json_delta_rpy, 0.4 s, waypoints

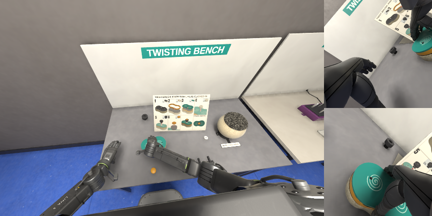R 428 37 45, -8 3 -100, 100 -1 -8, 81, tips -3 8 104, 18 106 94, 4 103 97, -10 106 93, -23 98 78. L 391 239 120, 42 3 -91, -88 27 -39, 81, tips 12 18 100, 18 -96 101, 3 -96 101, -10 -98 98, -23 -92 83. Base. Head -7 49. Camera 129 -8 795, 65 -8 -75, -12 -99 0

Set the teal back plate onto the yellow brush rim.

{"right": {"position": {"x": -0.2, "y": 0.0, "z": 1.1}, "rotation": {"roll": -0.1, "pitch": 0.1, "yaw": -0.5}, "thumb": {"thumb_x": 0.0, "thumb_y": -2.8, "thumb_z": -0.1}, "index": {"index_x": 0.0, "index_y": 2.8, "index_z": -2.5}, "middle": {"middle_x": 0.1, "middle_y": 2.6, "middle_z": -2.3}, "ring": {"ring_x": 0.2, "ring_y": 3.1, "ring_z": -2.3}, "little": {"little_x": 0.0, "little_y": 2.0, "little_z": -2.0}}, "left": {"position": {"x": 0.1, "y": 0.0, "z": 0.0}, "thumb": {"thumb_x": 0.6, "thumb_y": 0.8, "thumb_z": -0.8}, "index": {"index_x": 0.1, "index_y": -0.3, "index_z": -0.8}, "middle": {"middle_x": 0.0, "middle_y": 0.2, "middle_z": 0.0}, "ring": {"ring_x": 0.1, "ring_y": 0.0, "ring_z": 0.0}, "little": {"little_x": -0.7, "little_y": -2.2, "little_z": -2.4}}, "head": {"pan": -0.2, "tilt": 0.0}}
